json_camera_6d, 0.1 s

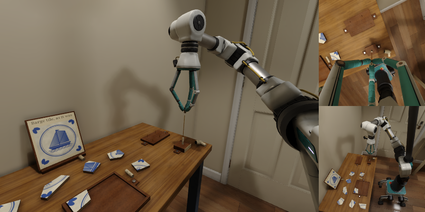R 100 9 556, -2 97 24, 100 3 -2, 4, tips 0 -9 198, 6 4 198, -8 4 198. Camera 313, 3 -97 -24
{"arm": {"position": [0.100, 0.009, 0.556], "rotation": [0.024, -0.241, 0.970, 0.999, 0.028, -0.018], "gripper": 0.004, "thumb": [0.000, -0.009, 0.198], "index": [0.006, 0.004, 0.198], "middle": [-0.008, 0.004, 0.198]}}

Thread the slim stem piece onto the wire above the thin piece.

{"arm": {"position": [0.100, 0.009, 0.556], "rotation": [0.025, -0.243, 0.970, 0.999, 0.027, -0.019], "gripper": 0.000, "thumb": [0.000, -0.001, 0.196], "index": [-0.001, -0.003, 0.195], "middle": [0.000, -0.001, 0.195]}}
